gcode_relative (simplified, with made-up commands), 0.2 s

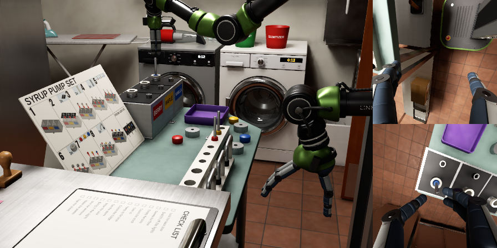R 698 -487 1059, 0 0 -100, -37 93 0, 30, tips 0 -24 145, 12 23 146, -12 24 146. L 130 218 846, 25 0 -97, -97 3 -25, 126, tips 0 75 145, 12 -74 147, -12 -74 147. Base. Camera 181 1076 1340, 23 -91 -34, -97 -24 -1

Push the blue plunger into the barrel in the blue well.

T1 G91 G1 X-5.1 Y14.5 Z-3.1 A0.0 B0.0 C0.0 S30.4
